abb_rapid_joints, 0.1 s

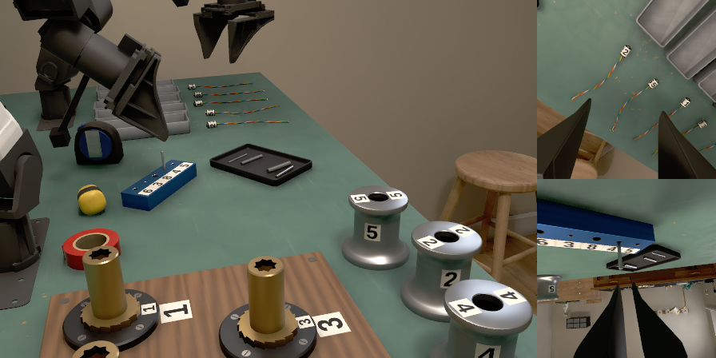R joints 65 -19 138 39 139 56, 253 -132 78, 78 -10 -61, 6 100 -8, 14. L joints 22 27 68 84 90 52, 388 133 134, 2 0 -100, -50 87 -1, 75. Camera 227 -897 329, 22 89 -40, 97 -25 -3
T_ROB_R: MoveAbsJ [64.8,-19.0,138.5,38.6,138.5,56.1], vmax, fine, tool0;
T_ROB_R: g_MoveTo 13.6;
T_ROB_L: MoveAbsJ [21.7,26.9,68.1,83.9,90.4,51.5], vmax, fine, tool0;
T_ROB_L: g_MoveTo 75.0;

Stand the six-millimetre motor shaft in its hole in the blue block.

T_ROB_R: MoveAbsJ [57.2,-16.8,131.5,40.7,128.8,45.4], vmax, fine, tool0;
